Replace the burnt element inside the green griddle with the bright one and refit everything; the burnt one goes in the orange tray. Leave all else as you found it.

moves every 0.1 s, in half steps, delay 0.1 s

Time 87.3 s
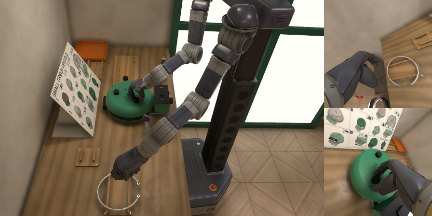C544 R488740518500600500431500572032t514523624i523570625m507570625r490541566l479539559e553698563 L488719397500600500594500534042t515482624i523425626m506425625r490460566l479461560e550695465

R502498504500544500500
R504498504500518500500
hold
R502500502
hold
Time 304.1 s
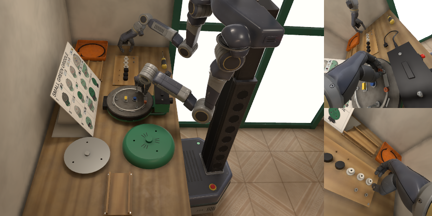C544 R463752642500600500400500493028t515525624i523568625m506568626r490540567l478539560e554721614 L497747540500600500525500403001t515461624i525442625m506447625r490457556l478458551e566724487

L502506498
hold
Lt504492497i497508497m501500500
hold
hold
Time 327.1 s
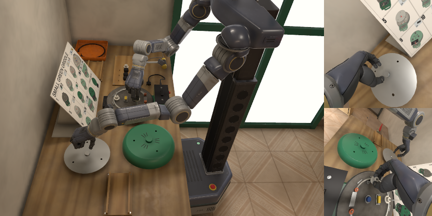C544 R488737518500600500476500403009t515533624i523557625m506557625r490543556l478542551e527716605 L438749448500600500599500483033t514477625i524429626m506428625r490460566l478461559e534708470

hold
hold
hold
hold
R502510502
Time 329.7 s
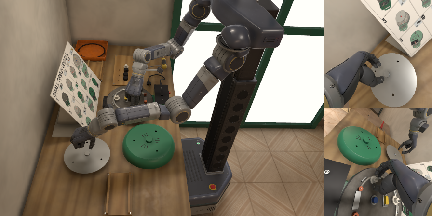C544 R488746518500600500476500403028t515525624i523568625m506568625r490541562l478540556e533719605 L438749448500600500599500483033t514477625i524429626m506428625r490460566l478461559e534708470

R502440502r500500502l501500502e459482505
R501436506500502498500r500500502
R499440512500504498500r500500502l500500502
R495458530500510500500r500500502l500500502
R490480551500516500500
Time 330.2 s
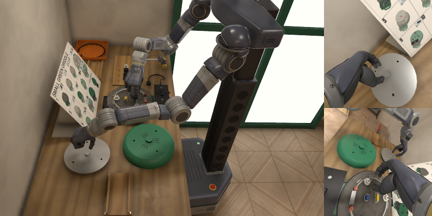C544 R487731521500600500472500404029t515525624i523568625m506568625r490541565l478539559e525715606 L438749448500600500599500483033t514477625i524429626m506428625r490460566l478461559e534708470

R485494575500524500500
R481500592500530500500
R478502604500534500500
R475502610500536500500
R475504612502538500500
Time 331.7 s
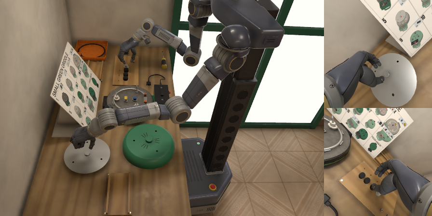C544 R467745606500600499404500474029t515525624i523568625m506568625r490541566l478539560e560725599 L438749448500600500599500483033t514477625i524429626m506428625r490460566l478461559e534708470

R482536587502532500500
R489526563500524500500
R493516540500514502500
R496506518502506502500
R500500504502502500500
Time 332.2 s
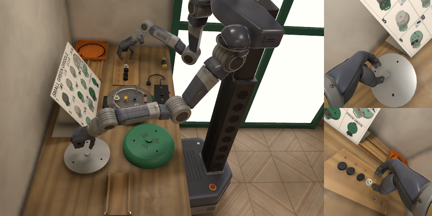C544 R464751621500600500400500493029t515525624i523568625m506568625r490541566l478539560e559724602 L438749448500600500599500483033t514477625i524429626m506428625r490460566l478461559e534708470

hold
hold
hold
R502512500
R502528498
R502542498
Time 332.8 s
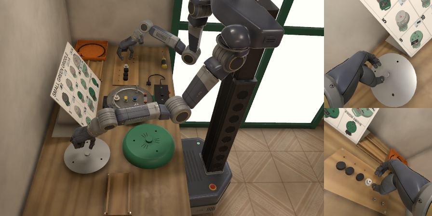C544 R464753621500600500400500493029t515525624i523568625m506568625r490541566l478539560e559724601 L438749448500600500599500483033t514477625i524429626m506428625r490460566l478461559e534708470

R502548500
R502540500
R502526498
R502512500
R502504500
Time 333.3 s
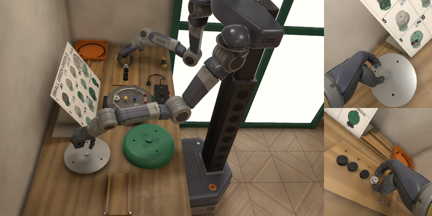C544 R464764621500600500400500493029t515525624i523568625m506568625r490541566l478539560e560725598 L438749448500600500599500483033t514477625i524429626m506428625r490460566l478461559e534708470

hold
hold
Rt500504500i500497500m500496500
Rt500505500m500495500
Rt500505500i500496500m500495500
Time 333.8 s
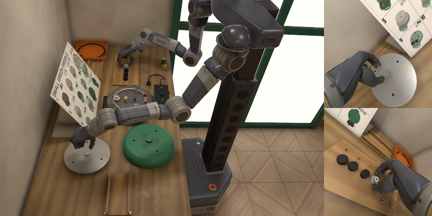C544 R464764621500600500400500493025t515527624i523567625m506566625r490541566l478539560e560725597 L438749448500600500599500483033t514477625i524429626m506428625r490460566l478461559e534708470

Rt500504500i500496500m500495500
Rt500504500i500496500m500495500
Rt500504500i500496500m500495500
Rt500504500i500496500m500495500
Rt500499500i500496500m500497500
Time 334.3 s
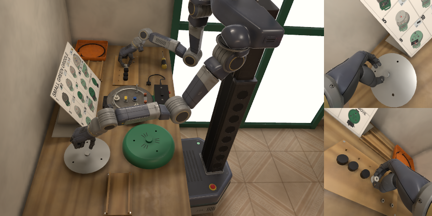C544 R464764621500600500400500493013t515532625i524561625m506559625r490541566l478539560e560725597 L438749448500600500599500483033t514477625i524429626m506428625r490460566l478461559e534708470

Rt500503499i500500499m500499499
Rt501509497i500499499m500497498r500500499l501500499
Rt502515495i499497498m499495497r500500497l501500497
R502496500t501515495i499494498m499494497
R502482500t501513496m499493497r500500497l501500497
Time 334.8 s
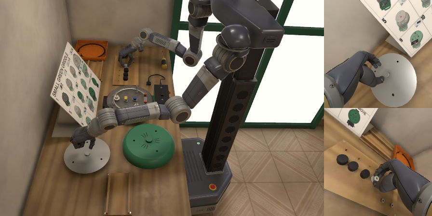C544 R464764621500600500400500493009t515535624i524560625m506558625r490541564l479539558e560725597 L438749448500600500599500483033t514477625i524429626m506428625r490460566l478461559e534708470

R502466500i499493498r500500497l500500498
R503452494500498500500l500500498
R506446487500494500500r500500497l500500498
R511452471500484500500
R515460453500474500500r500501497l500501498
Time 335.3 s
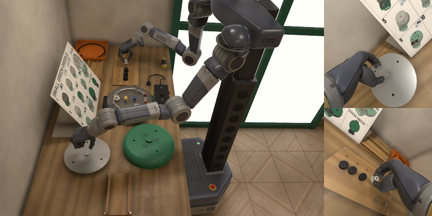C544 R465752618500600500401500487009t515535624i524560625m506557625r490541559l479540554e559725599 L438749448500600500599500483033t514477625i524429626m506428625r490460566l478461559e534708470

R522458434498464500500
R525454418498456500500
R528452413500452500500r500501498l500501498e496498516
R528450411500452500500e491496527
R528450413498452500500
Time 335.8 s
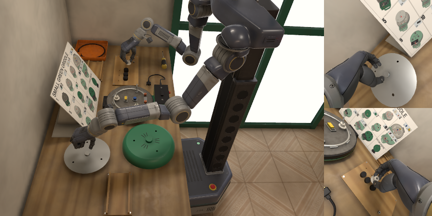C544 R470741598500600500412500452009t515535624i524560625m506557625r490542556l478541551e559724600 L438749448500600500599500483033t514477625i524429626m506428625r490460566l478461559e534708470

R528450411498452500500
R529456409500452500500
R529464407500450498500
R531476403498450498500
R531488403498452500500
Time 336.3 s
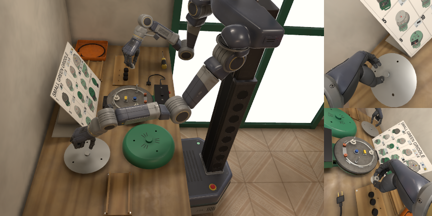C544 R478729572500600501444501417009t515535624i524560625m506557625r490542556l478541551e552722609 L438749448500600500599500483033t514477625i524429626m506428625r490460566l478461559e534708470

R529496409498456500500e458488519
R526500416498460500500e454486517
R522506434498470500500e465490506
R515514453498478500500
R511524475498488500500t500512496m500495498r499501500
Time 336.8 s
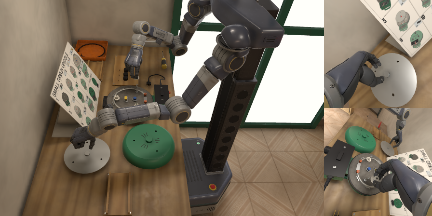C544 R485730549501600500480500402009t515535624i524560625m506557625r490542556l478541551e539719613 L438749448500600500599500483033t514477625i524429626m506428625r490460566l478461559e534708470

R505530491500496502500
R502522498
hold
hold
hold
hold
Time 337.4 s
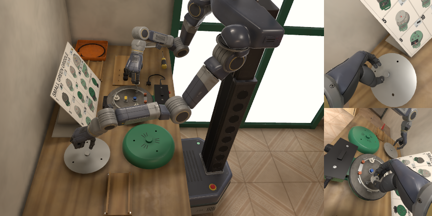C544 R485735547500600500481500402009t514535624i524560625m506557625r490543556l478541551e542720612 L438749448500600500599500483033t514477625i524429626m506428625r490460566l478461559e534708470

R502510502
R502518502
R502518502
R502512502
hold
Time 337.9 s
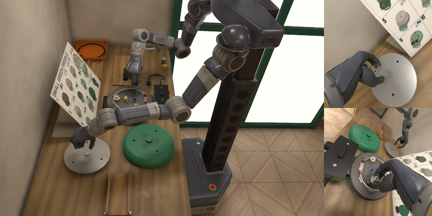C544 R485738548500600500481500402009t514535624i524560625m506557625r490543556l478541551e545721610 L438749448500600500599500483033t514477625i524429626m506428625r490460566l478461559e534708470

R502502500
hold
hold
R502510500
R502524500
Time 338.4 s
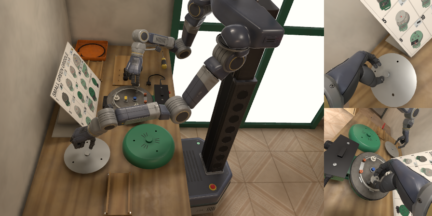C544 R485739548500600500481500402009t514535624i524560625m506557625r490543556l478541551e546722610 L438749448500600500599500483033t514477625i524429626m506428625r490460566l478461559e534708470

R502536500
R502540500
R502534498
R502524500
hold
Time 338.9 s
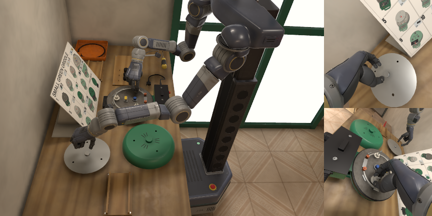C544 R486748548500600500481500402009t514535624i524559625m506557625r490543556l478541551e551723606 L438749448500600500599500483033t514477625i524429626m506428625r490460566l478461559e534708470

R502502500
hold
hold
Rt501506499i499497499m500497499 L504512500
R500500500500498500500t500499500i500499500m500499500 L504528500
Rt500499500i500502500m500502500 L504542500
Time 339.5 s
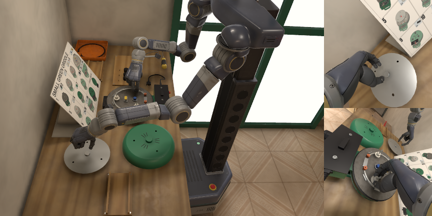C544 R485749548500600500482500402010t514534624i524559625m506557625r490543556l478541551e551723606 L438751448500600500599500483033t514477625i524429626m506428625r490460566l478461559e535708470

R502498500500500500500t500498500i500503500m500503500 L504548500
Rt500497500i500504500m500505500 L504540500
Rt500494500i500507500m500509500r500499502l500499501 L502526500500500500500
Ri500505500r501497503l501498505
R502498502t501496500r500498506l501498505 L502502502
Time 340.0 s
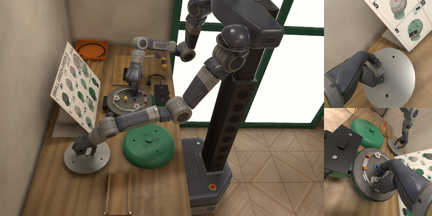C544 R485749548500600500482500402022t514528624i524566625m506565625r490542557l478541552e551723606 L438761448500600500599500483034t515478625i524429626m506428625r490460566l478461559e535708470

R502488502r500499504l501498504
R502474500i500501500m501501500l500500504 Lt501500500
R500456500r500500502
R500440502r500500502l500500503
R501436506500502500500r500500502e456484529
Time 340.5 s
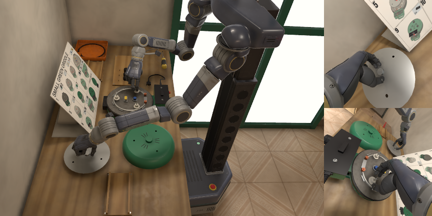C544 R485741548500600500482500402028t515525624i524568625m507568625r490540563l478539558e546722609 L438761448500600500599500483034t515477625i524429626m506428625r490460566l478461559e535708470

R501440512500504500500r500500502 Lt501501500
R498460532498508500500r500500502
R496480554498514500500r500500502
R493492580500520500500
R489498599500524498500
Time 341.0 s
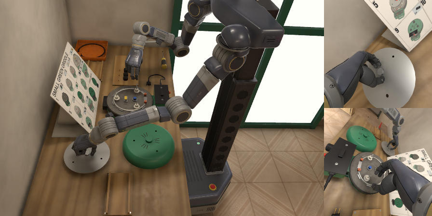C544 R484730555500600499475499403028t515525624i524568625m507568625r490540566l478539560e544720613 L438761448500600500599500483034t515478624i524429625m506428625r490460566l478461559e535708470

R487500611500528498500
R487502617502530500500 Lt500500499
R487500617502530500500e519500508
R487500615502528500500e510496519 Lt499500500
R489500610502526500500e505494523
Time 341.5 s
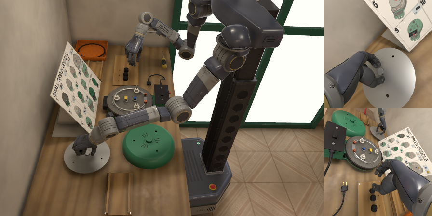C544 R480730589500600499448499415028t515525624i524568625m507568625r490540566l478539560e554722612 L438761448500600500599500483034t516478624i524429625m506428625r490460566l478461559e535708470

R491500598500526500500
R492498574500520500500
R495498548502512500500
R497500522
R501500506
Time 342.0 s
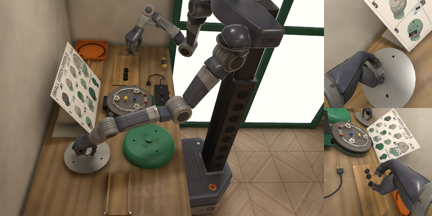C544 R478730610500600499433499425028t515525624i524568625m507568625r490540566l478539560e554721616 L438761448500600500599500483034t515478624i524429625m506428625r490460566l478461559e535708470

R502498498500500500500
hold
Lt500497500i500504500m500504500
Lt500496500i500505500m500505500
Li500505500
Lt500496500i500506500m500505500
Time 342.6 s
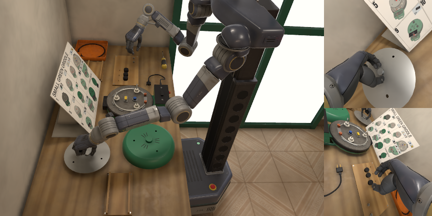C544 R478730610500600499433499425028t515525624i524568625m507568625r490540566l478539560e554721616 L438761448500600500599500483028t515475624i524432626m506432625r490460566l478461559e535708470

Lt500496500i500505500m500505500
Lt500499500i500506500m500505500
Lt500501500i500506500m500505500
Li500506500m500505500
Li500507499m500505500
